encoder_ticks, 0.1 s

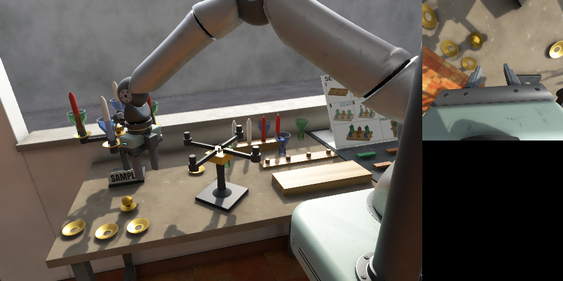R joints -41 50 20 79 -18 54 17, 406 498 123, 0 1 -100, 75 -67 -1, 50. Torso joints 469. Base. Camera -282 416 488, 91 -14 -40, -18 -98 -7
1579,2613,2275,2951,1840,2660,2243,50,469,0,0,2048

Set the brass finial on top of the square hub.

1530,2701,2268,2827,1833,2694,2247,50,469,0,0,2048
